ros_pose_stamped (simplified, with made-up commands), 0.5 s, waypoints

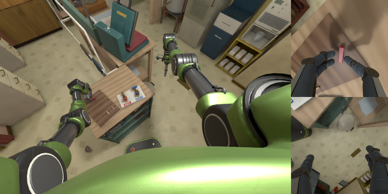R 690 -327 203, 10 -2 -100, 97 -21 10, 126, tips 0 -75 146, 12 74 147, -12 74 147. L 637 361 51, -20 4 -98, 96 -18 -21, 22, tips 0 20 145, 12 -19 146, -12 -19 146. Base. Camera 97 -14 956, 42 -10 -90, -23 -97 0
right_pose: {position: {x: 0.6898, y: -0.3267, z: 0.2025}, orientation: {x: 0.776, y: 0.629, z: 0.032, w: 0.037}}
right_gripper: {position: 0.1261}
right_thumb: {thumb_x: 0.0000, thumb_y: -0.0748, thumb_z: 0.1456}
right_index: {index_x: 0.0115, index_y: 0.0736, index_z: 0.1467}
right_middle: {middle_x: -0.0115, middle_y: 0.0736, middle_z: 0.1467}
left_pose: {position: {x: 0.6365, y: 0.3606, z: 0.0510}, orientation: {x: -0.765, y: -0.636, z: 0.065, w: 0.081}}
left_gripper: {position: 0.0219}
left_thumb: {thumb_x: 0.0000, thumb_y: 0.0200, thumb_z: 0.1452}
left_index: {index_x: 0.0115, index_y: -0.0188, index_z: 0.1463}
left_middle: {middle_x: -0.0115, middle_y: -0.0192, middle_z: 0.1463}
base: {forward: 0.0000, left: 0.0000, turn_left: 0.000}

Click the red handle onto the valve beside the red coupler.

right_pose: {position: {x: 0.6898, y: -0.3268, z: 0.2025}, orientation: {x: 0.774, y: 0.631, z: 0.031, w: 0.036}}
left_pose: {position: {x: 0.6380, y: 0.3599, z: 0.0310}, orientation: {x: -0.751, y: -0.652, z: 0.068, w: 0.081}}
left_gripper: {position: 0.0217}
left_thumb: {thumb_x: 0.0000, thumb_y: 0.0194, thumb_z: 0.1453}
left_index: {index_x: 0.0115, index_y: -0.0184, index_z: 0.1462}
left_middle: {middle_x: -0.0115, middle_y: -0.0185, middle_z: 0.1462}
base: {forward: 0.0001, left: 0.0000, turn_left: 0.000}
